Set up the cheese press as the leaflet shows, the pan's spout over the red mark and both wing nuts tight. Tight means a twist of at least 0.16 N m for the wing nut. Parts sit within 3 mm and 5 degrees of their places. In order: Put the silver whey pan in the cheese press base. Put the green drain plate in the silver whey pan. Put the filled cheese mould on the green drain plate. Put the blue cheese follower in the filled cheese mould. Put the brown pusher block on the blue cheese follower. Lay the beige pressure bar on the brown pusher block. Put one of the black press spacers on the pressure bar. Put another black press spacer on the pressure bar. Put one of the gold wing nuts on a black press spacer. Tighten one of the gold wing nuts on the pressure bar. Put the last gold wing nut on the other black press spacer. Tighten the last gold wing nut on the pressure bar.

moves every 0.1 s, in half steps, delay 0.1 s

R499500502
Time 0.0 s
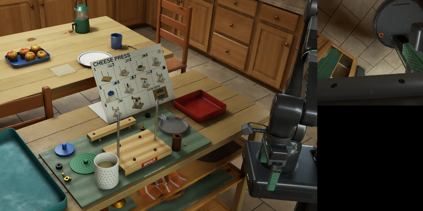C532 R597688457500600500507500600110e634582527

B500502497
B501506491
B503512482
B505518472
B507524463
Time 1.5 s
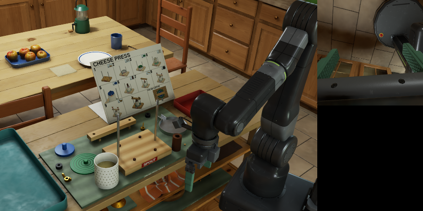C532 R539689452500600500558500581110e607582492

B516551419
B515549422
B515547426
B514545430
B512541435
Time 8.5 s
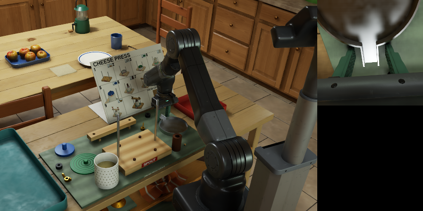C532 R524756622500600500422500438051e535630559

hold
R501498498500500500460
R501498498500500500460
R501498498500500500460
hold
R501498498500500500460
R501498498500500500473
R501494498
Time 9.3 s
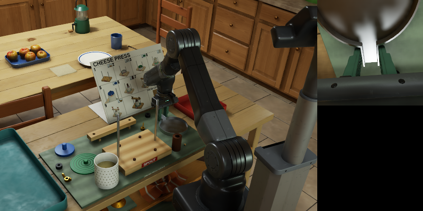C532 R524756622500600500422500438027e535630559

R501470498500496500500
R497444495500488500500
R490428484500466500500
R481428473500446500500
R471440466500436500500
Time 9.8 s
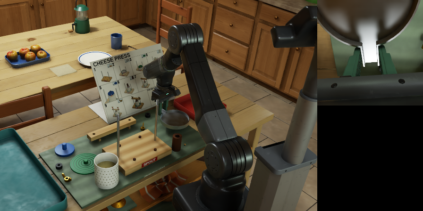C532 R522743619500600500439500421027e536621552

R466454462498434499500
R463464457498434499500
R460470452498434499500
R458474447500434500500
R456478445500434500500
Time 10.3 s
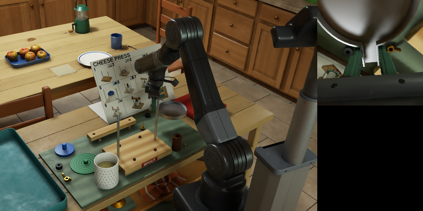C532 R511733608500600500497500400027e533613542

R458482441500434500500
R458486439500434500500
R461492438500434500500
R464494434500432500500
R468496434500434500500
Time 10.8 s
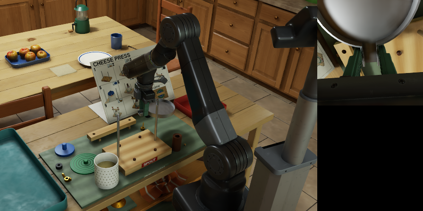C532 R500731591500600500557500418027e528607531

R473498433500434500500
R480504431501434498500
R484506430501434498500
R491506428500434500500
R499508429500434500500
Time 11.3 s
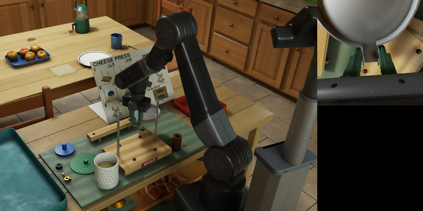C532 R494732573500600500595500468027e526603521

R507510429500434500500
R514514429500434500500
R524514428500434500500
R536516425500434500500
R548518425500436500500
